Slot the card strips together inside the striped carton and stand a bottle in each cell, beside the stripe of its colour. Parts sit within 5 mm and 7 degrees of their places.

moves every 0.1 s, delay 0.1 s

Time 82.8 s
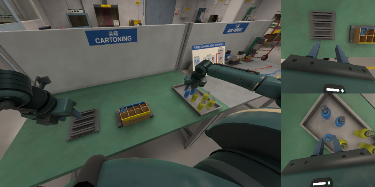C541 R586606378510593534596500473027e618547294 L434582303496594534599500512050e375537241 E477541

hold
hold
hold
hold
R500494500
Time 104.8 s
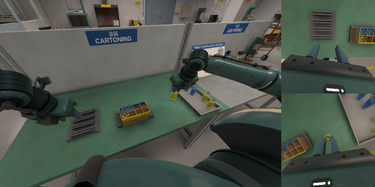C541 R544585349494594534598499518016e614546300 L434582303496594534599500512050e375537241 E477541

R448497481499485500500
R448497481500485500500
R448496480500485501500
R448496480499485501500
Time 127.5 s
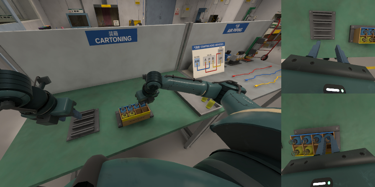C541 R504605345482593532589502546016e589563318 L434582303496594534599500512050e375537241 E477541

hold
hold
hold
R500500500
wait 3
R500500500500500500513
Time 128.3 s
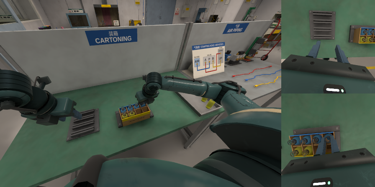C541 R504605345482593532589502546016e589563318 L434582303496594534599500512050e375537241 E477541

hold
hold
hold
hold
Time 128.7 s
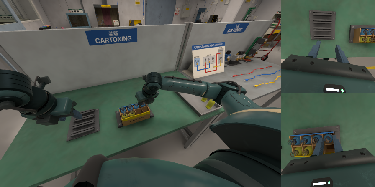C541 R504605345482593532589502546029e589563318 L434582303496594534599500512050e375537241 E477541

hold
R500495500
R501488500
R506479500500501500500
R514474501499504500500
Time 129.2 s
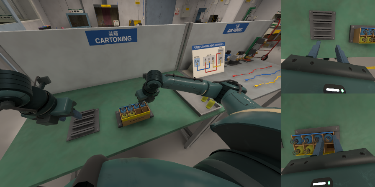C541 R505600345482593532589502546029e589561318 L434582303496594534599500512050e375537241 E477541

R528475503499509500500
R541482503500512500500
R550490504500514499500
R553496504499515499500
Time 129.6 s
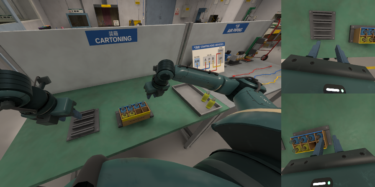C541 R521592346488593534595502530029e601555312 L434582303496594534599500512050e375537241 E477541

R553498504499515499500
R553500504500514499500
R553500504500514500500
R554500504499515500500
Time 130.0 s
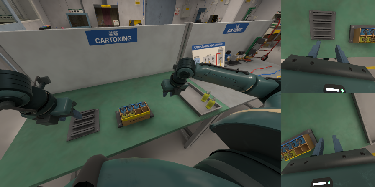C541 R545592348496594535600501509029e616546297 L434582303496594534599500512050e375537241 E477541

R554500504499515499500
R554500504500515499500
R554500504500515500500
R553499504500515500500
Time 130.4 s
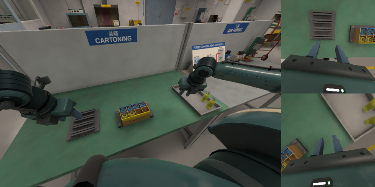C541 R569592350504594534599501486029e624536282 L434582303496594534599500512050e375537241 E477541

R553500503499515500500
R553500503499515499500e507487475
R553500504500515499500
R553501504500514500500
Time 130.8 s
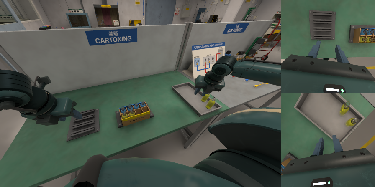C541 R592592352512594532593500464029e626530271 L434582303496594534599500512050e375537241 E477541

R551504503499514500500
R547507503499513500500
R535511502500509500500
R524513501500505499500
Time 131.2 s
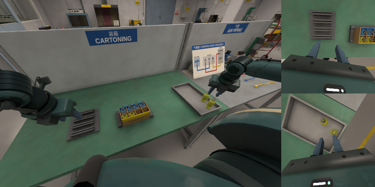C541 R612595353517594528585501447029e627527267 L434582303496594534599500512050e375537241 E477541

R511511501
R503507501
R500504500
R500502500
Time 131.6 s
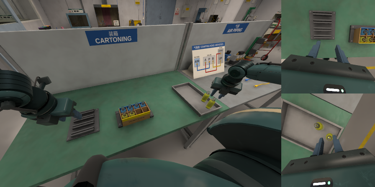C541 R615599353518594528584500446029e627527268 L434582303496594534599500512050e375537241 E477541

hold
hold
hold
R500506499
R500511498
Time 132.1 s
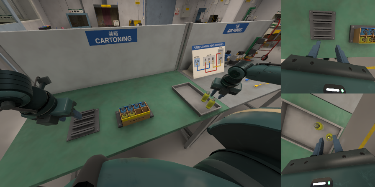C541 R615599353518594528584500446029e627527268 L434582303496594534599500512050e375537241 E477541

R500514498
R500515499501501500500
R500511500
R500506500
